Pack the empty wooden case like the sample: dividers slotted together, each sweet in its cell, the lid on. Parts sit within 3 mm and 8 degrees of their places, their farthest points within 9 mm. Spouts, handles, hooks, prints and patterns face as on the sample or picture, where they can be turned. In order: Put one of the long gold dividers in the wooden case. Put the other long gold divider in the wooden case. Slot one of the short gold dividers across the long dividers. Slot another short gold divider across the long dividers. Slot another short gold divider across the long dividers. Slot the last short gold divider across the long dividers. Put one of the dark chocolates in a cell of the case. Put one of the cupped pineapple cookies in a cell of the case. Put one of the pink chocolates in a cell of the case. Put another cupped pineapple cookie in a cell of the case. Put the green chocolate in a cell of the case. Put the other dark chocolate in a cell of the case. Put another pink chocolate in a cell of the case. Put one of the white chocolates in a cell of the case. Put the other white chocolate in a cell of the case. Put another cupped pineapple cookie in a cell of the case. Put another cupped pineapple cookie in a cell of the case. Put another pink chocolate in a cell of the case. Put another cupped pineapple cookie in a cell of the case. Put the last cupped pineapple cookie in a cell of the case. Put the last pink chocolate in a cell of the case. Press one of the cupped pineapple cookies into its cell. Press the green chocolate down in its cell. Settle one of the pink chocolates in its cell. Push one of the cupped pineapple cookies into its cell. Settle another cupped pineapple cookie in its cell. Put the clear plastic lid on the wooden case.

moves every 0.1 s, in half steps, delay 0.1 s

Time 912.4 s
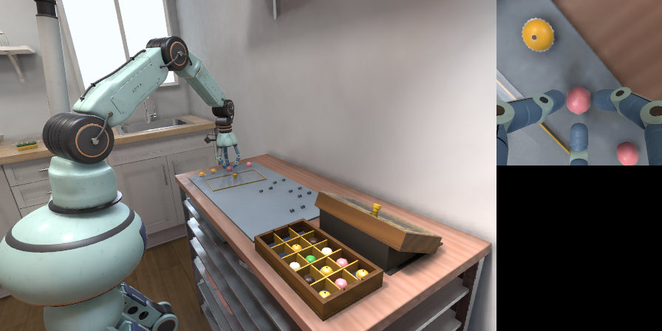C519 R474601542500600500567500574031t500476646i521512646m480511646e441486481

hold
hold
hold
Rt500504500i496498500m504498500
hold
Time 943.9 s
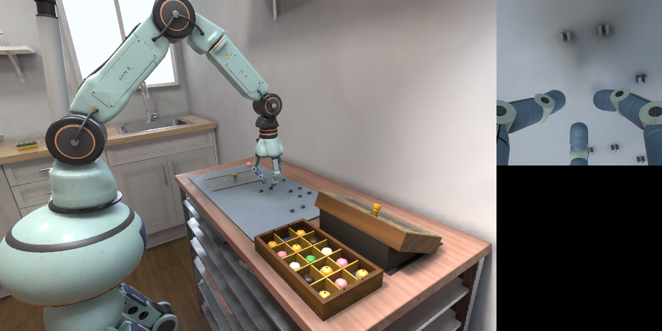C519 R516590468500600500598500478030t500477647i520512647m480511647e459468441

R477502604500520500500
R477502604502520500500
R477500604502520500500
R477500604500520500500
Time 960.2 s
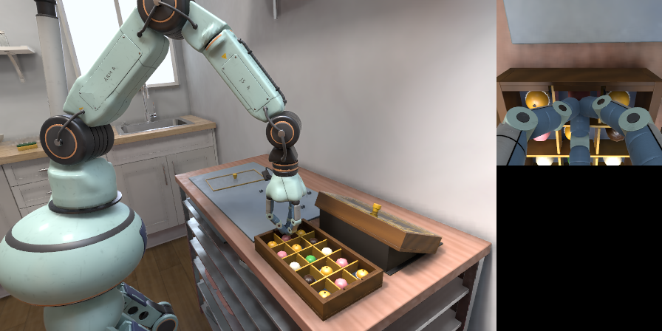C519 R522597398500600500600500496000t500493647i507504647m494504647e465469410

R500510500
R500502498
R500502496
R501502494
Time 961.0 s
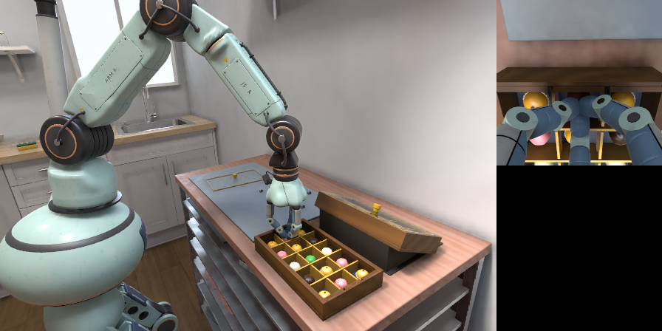C519 R522599397500600500600500496000t500492647i508503647m494504647e467471409

R500490498
R500480500
R500474500
R500478500
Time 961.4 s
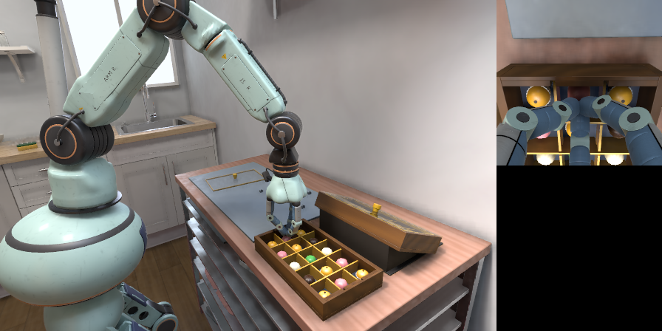C519 R522596396500600500600500496000t500493646i507504647m494504647e465469409

R500488500
R500494500
hold
hold
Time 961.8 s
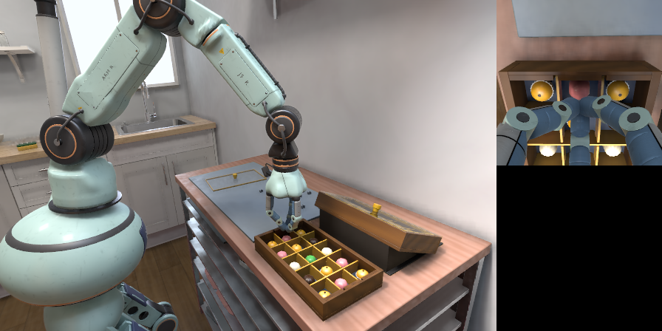C519 R522593396500600500600500496000t500493646i507504647m494504647e464468409

hold
R505500493
R508500481
R514500467
R517500458
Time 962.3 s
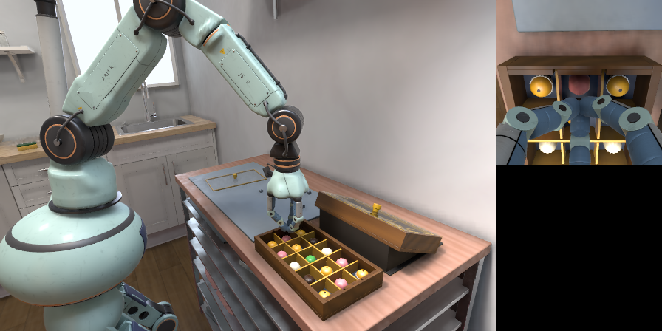C519 R523593394500600500600500496000t500493646i507504647m494504647e464468408

R515502462
R511502475
R505500489
hold
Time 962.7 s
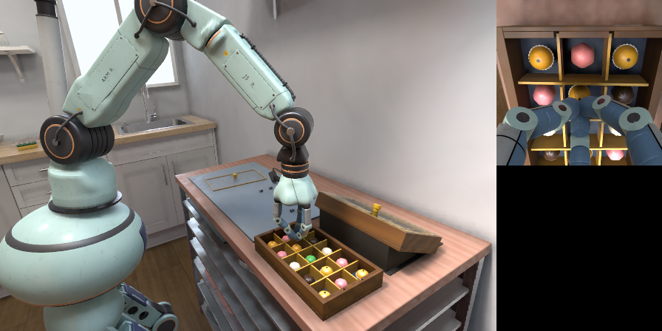C519 R526594387500600500600500496000t500493646i507504647m494504647e466471404

hold
R500508502
R500516502
R500522502
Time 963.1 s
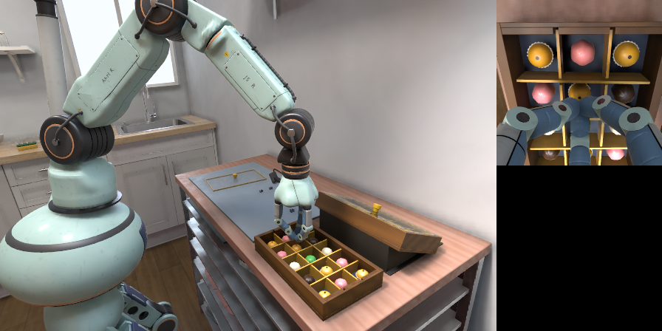C519 R526595387500600500600500496000t500493646i507504647m494504647e466471404

R500522500
R500516500
R500508500
R502504500
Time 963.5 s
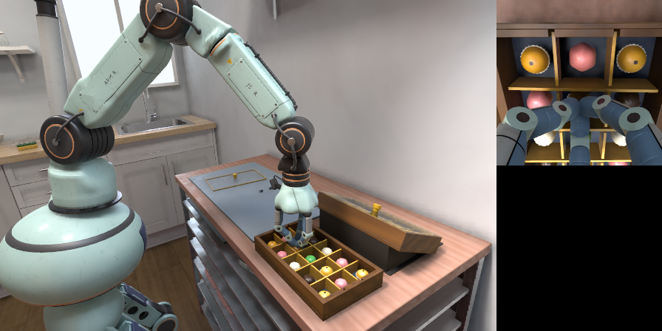C519 R526598387500600500600500496000t500493647i507503647m494504647e468473404

R506504501
R508504501
R508502501
Rt500507497i491495495m510495495
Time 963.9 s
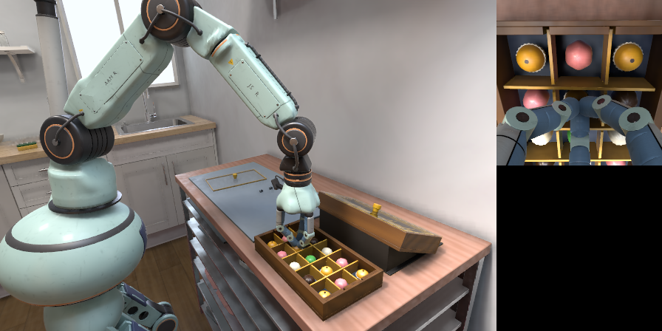C519 R527599387500600500600500496000t500492647i507503647m494504647e469474404

Rm509495495
R502498500i492496496
R500492500m509494495
R500482500t500507497i491495496
R500476500t500508496i490495494m511493494
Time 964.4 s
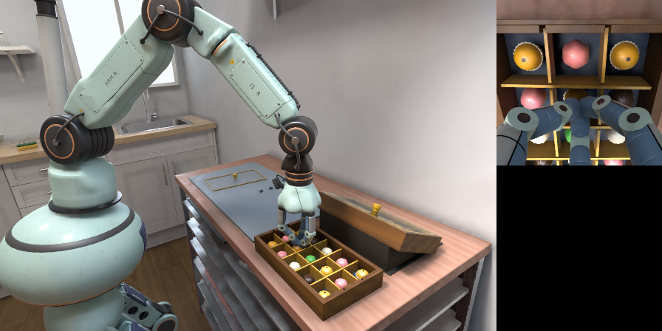C519 R528598387500600500600500496000t500493647i507503647m495504647e469474404

R500480500t500510496i489494494m512492493
R500488500t500511495i488493492m513491492
R500494500i487493492m514491491
Rt500512494i486492491m515490490
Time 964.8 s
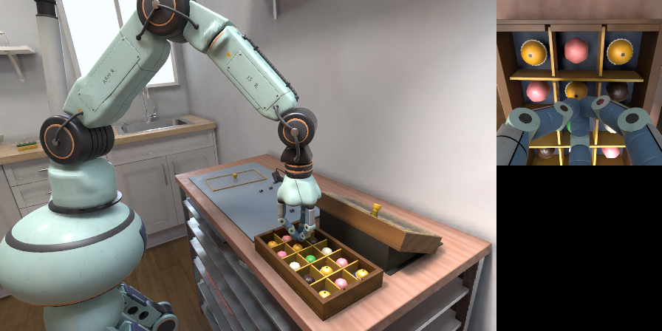C519 R528594387500600500600500496000t500494647i507503647m495504648e467472404

Rt500509495i488494493m512492492
Rt500504498i495498498m506496497
Rm505497497
R500500498500496500500i495498497
R500500496500492500500t500504497
R503500494500486500500
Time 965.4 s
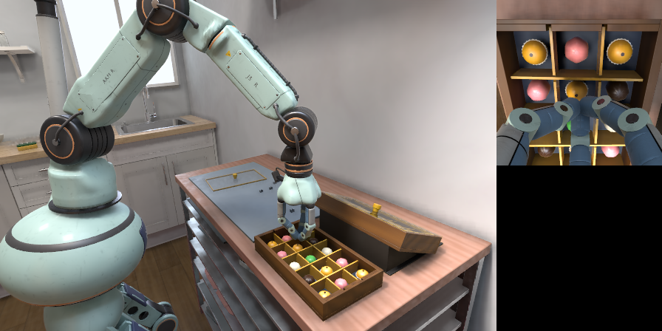C519 R528593387500600500600500497000t500493647i507504648m494505648e467472404

R505500493500480500500
R505500489500472500500t500504498
R506500487500468500500
R506500485500464500500
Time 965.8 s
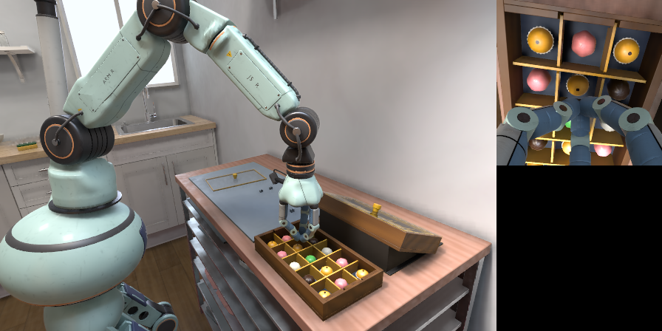C519 R529593385500600500599500516000t500493647i507504647m495504648e468472403

R506500485500464500500t500504498
R506500485500464500500
R506500487502464500500
R506500487502464500500i495498497
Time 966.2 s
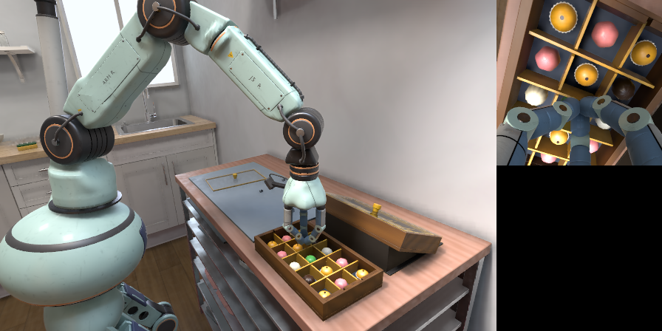C519 R530593382500600500592500539000t500493647i507504647m494504648e468473402

R506500485500464500500
R506500485500464500500
R506500487500466500500
R505500489500472498500
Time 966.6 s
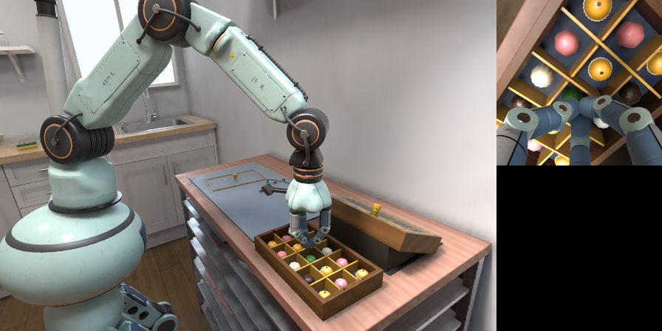C519 R531593378499600500578500563000t500493647i507504647m495504648e469475400

R503500490500476498500
R503500492500484500500
R503500494500492500500
R502502496500496500500
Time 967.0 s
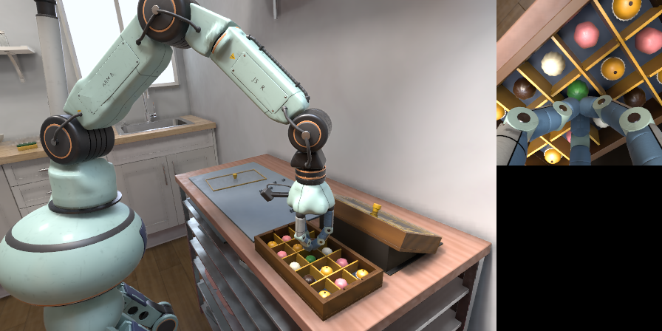C519 R532593376500600500565500576000t500493647i507504647m495504648e469475399

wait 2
Rt500503498
hold
R498508502
R498518502i496498497
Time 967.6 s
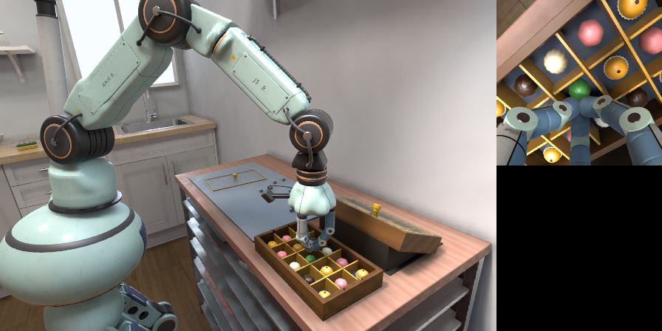C519 R532594376500600500564500577000t500493646i507504647m495504648e469476399

R500522500
R502522500
R500516500m505497497
R500510502
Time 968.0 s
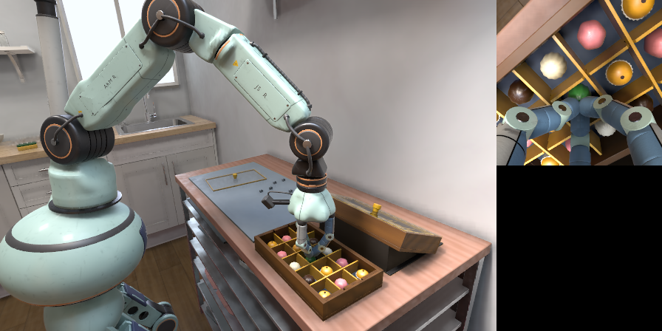C519 R532598376500600500564500577000t500493646i508504646m495504647e471478398

R502504502
R501502504
R501502504
R503502504
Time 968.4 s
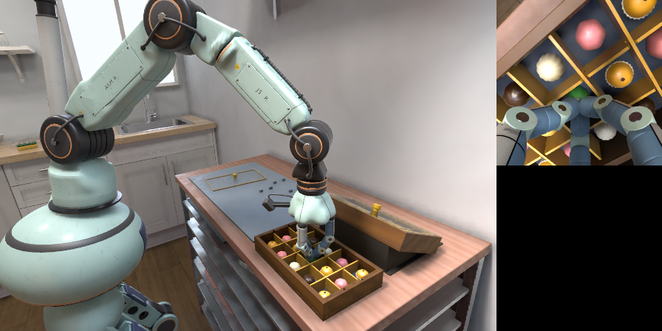C519 R533599376500600500564500577000t500492646i508504646m495504647e472479398

Rm504498497
Rt500508496i491495495m509495494
R500496500t500516491i480489487m520488485
R500490500t500524485i471484477m529483475
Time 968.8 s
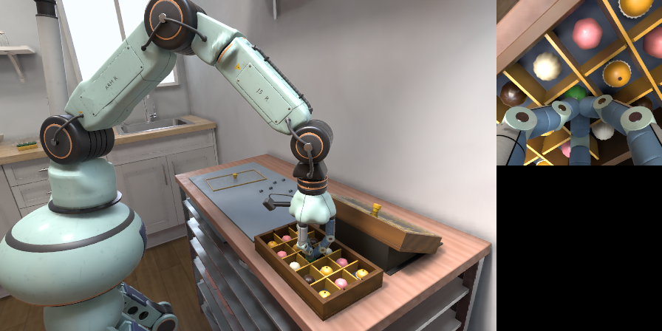C519 R533599377500600500564500577000t500493646i507503646m495504647e472479399

R500480500t500523485
R500476500
R500480500
R500486500
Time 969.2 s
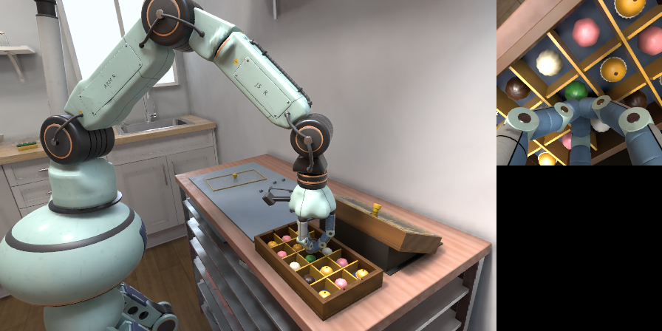C519 R533595377500600500564500577000t500495646i506503646m496504646e470477399

Rt500523485m528482475
hold
Rt500517490i478488484m522486483
Rt500511494i486493491m515491490
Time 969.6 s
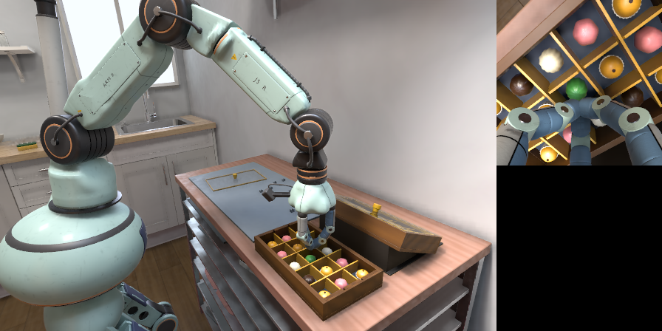C519 R533594377500600500564500577000t500495646i506503646m496504646e470476399

R502500498t500504498i494498497m506496496
R505500493500498500500t500502499i496499499m504497498
R506500485500494500500i496499498
R513500473500488500500m505497497
R521500460500484500500t500503498
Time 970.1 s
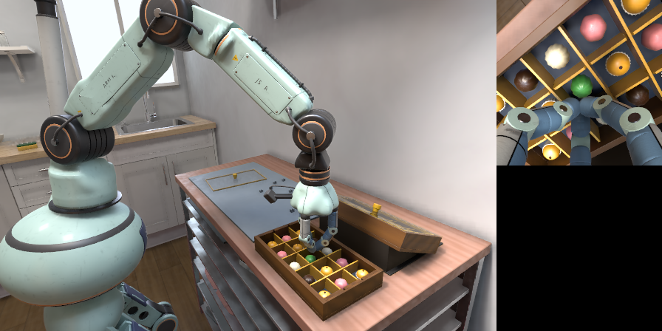C519 R535593374500600500560500580000t500493647i507504647m494505647e470477397

R527500445500480500500
R530500437500478500500
R527502443500480500500
R524502455500482500500
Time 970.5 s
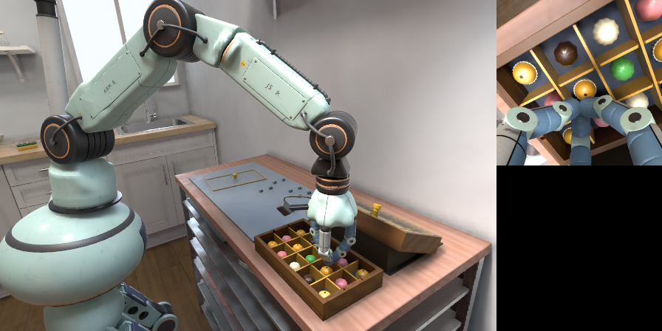C519 R540593363499600501549500587000t500493646i507504646m495505647e473483392

R516500470498488498500
R510498483498494498500i496498498
R505500491
hold
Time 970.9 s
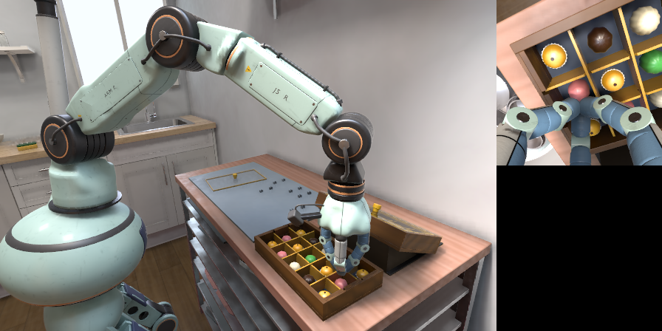C519 R543593357500600500542500591000t500493646i507504646m495505647e475487388

R500500500
hold
hold
hold
R500508502m504497497
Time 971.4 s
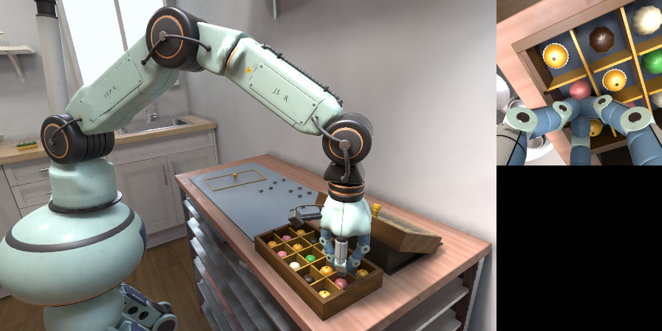C519 R543594356500600500542500591000t500493646i508504646m495505647e475487388

R500518502
R502524502
R502524500
R500518500
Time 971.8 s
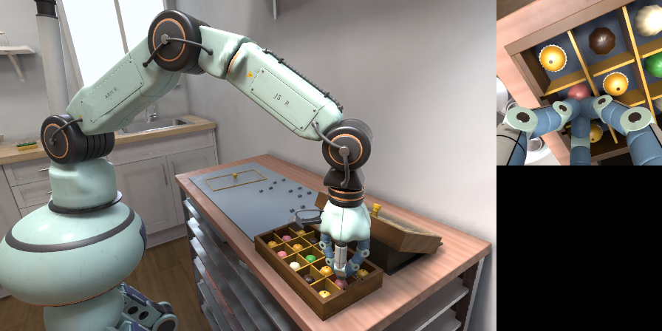C519 R543597357500600500542500591000t500493646i507504646m494505647e476489388

R500510500
Rm505497498
R502502498i496499498
R502502496
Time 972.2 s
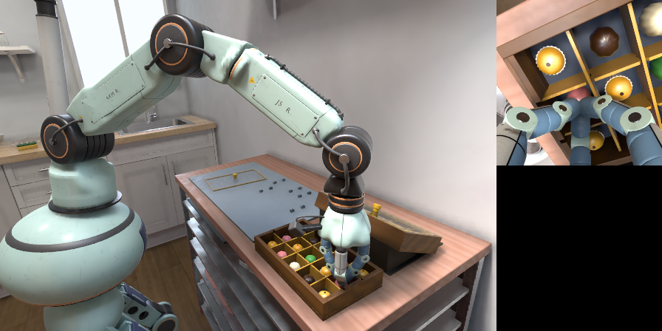C519 R543599357500600500542500591000t500493646i507504646m494505647e476491387

R503502494
hold
hold
R500496500
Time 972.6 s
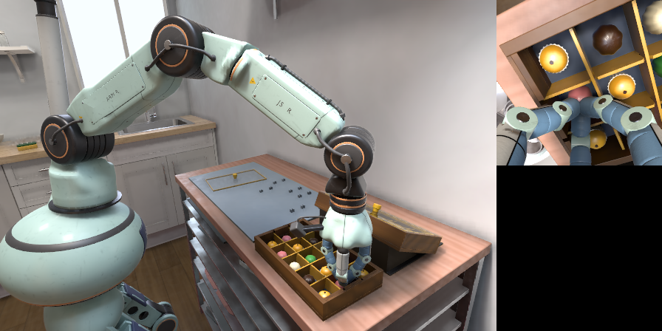C519 R544599356500600500542500591000t500493646i508504646m495505647e476491387

R500490500
R500480500
R500474500
R500478500
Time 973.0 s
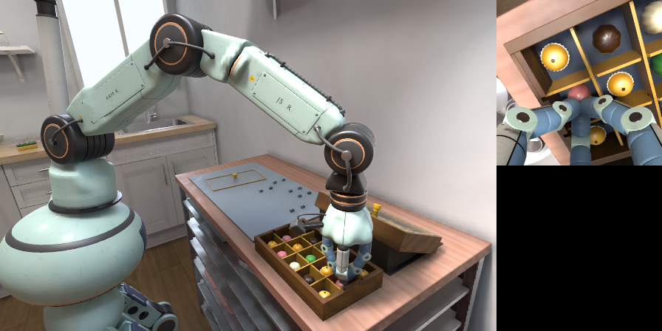C519 R544597356500600500542500591000t500493646i508504646m495505647e476490387

R500488498m505497497
R500494498
hold
hold
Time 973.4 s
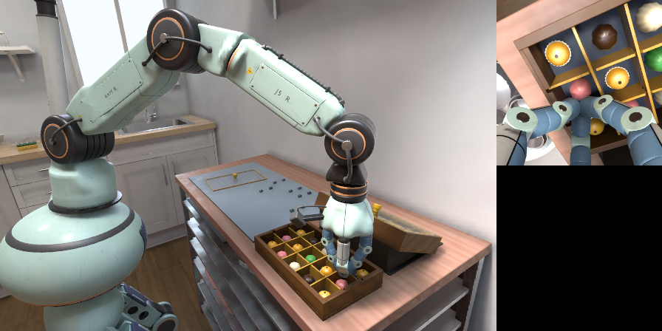C519 R544593356500600500542500591000t500493646i508504646m495505647e475488388

hold
R502500502500504500500
R506500503500508500500
R509500505500514500500
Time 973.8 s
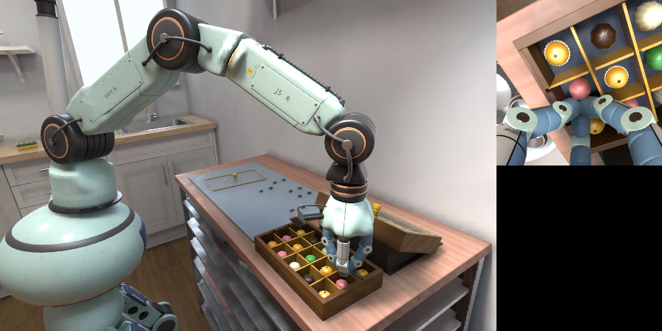C519 R544593356500600500544500590000t500493646i508504646m495505647e475488388

R513502506500520500500
R517502508500528500500
R521500511500534500500
R523500511500536500500
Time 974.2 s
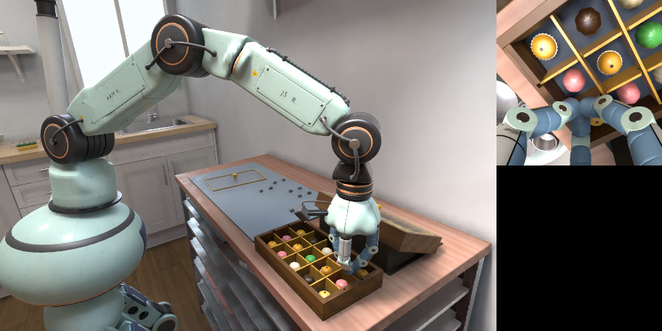C519 R547594358500600500559500581000t500493646i508504646m495505647e476490388

R523500511500536500500
R521500511500536500500
R523500509500536500500
R519500508500532500500
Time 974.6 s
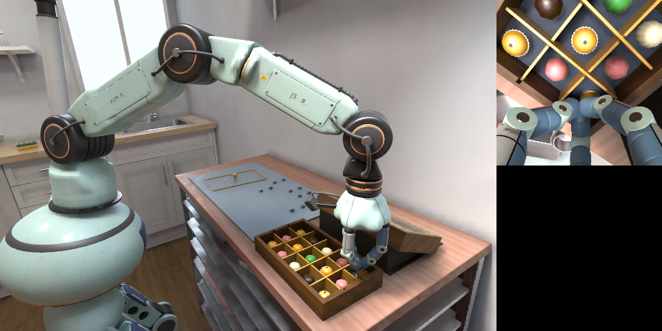C519 R552593360500600500579500562000t500493646i508504646m495505647e479494389

R515502508500524500500
R511500505500516500500t500504498
R510500503500510500500
hold
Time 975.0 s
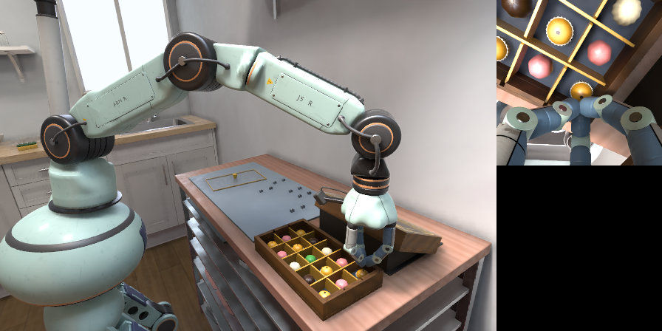C519 R556594362500600500588500547000t500493646i508504646m495505647e480498389

hold
hold
R500508502
R500516504
R500520502
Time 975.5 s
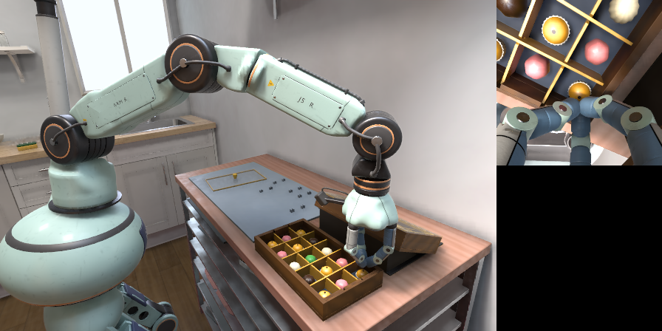C519 R556595362500600500588500547000t500493646i508504646m495505647e481499390

R500520500
R500514500
R500508502
R498506502
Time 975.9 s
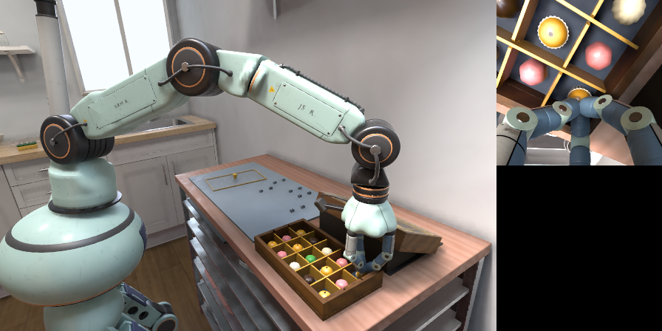C519 R556598362500600500588500547000t500493646i508504646m495504647e481500389

R496504501
R494504499
R494502499t500503498
R492502499m504497497
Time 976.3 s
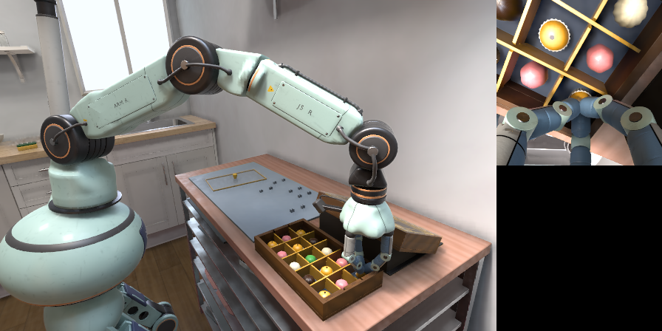C519 R555598362500600500588500547000t500493646i508504646m495505647e481499389

R492502499
R492502499m504497498
R494502499
R496502500
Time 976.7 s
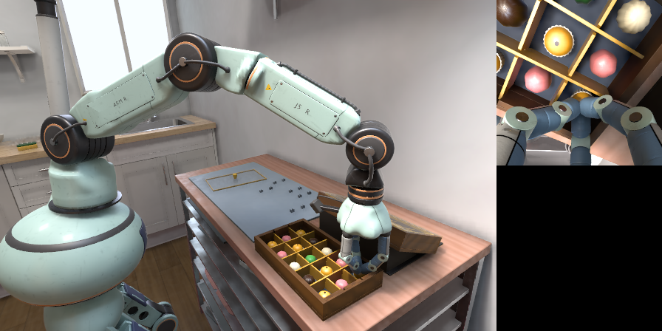C519 R553598362500600500588500547000t500493646i508504646m495505647e480498390

hold
R500498500
R500492500t500504499
R500482500
